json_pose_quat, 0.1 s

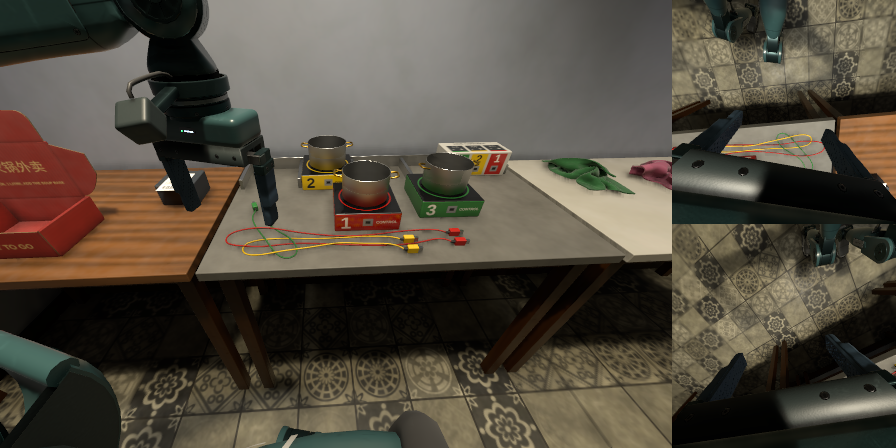R 357 -416 231, 0 0 -100, 0 100 0, 110. L 342 236 276, 0 0 -100, 0 100 0, 110. Base. Head 16 37. Camera 111 24 461, 77 21 -61, 27 -96 0
{"right": {"position": [0.357, -0.416, 0.231], "rotation": [0.001, 0.000, 1.000, 0.000], "gripper": 0.110}, "left": {"position": [0.342, 0.236, 0.276], "rotation": [0.001, 0.000, 1.000, 0.000], "gripper": 0.110}, "base": [0.000, 0.000, 0.000], "head": [0.273, 0.652]}

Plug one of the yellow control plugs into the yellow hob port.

{"right": {"position": [0.358, -0.416, 0.230], "rotation": [0.000, 0.000, 1.000, 0.000]}, "left": {"position": [0.344, 0.236, 0.275], "rotation": [0.000, 0.000, 1.000, 0.000]}, "base": [0.050, -0.009, 0.048]}
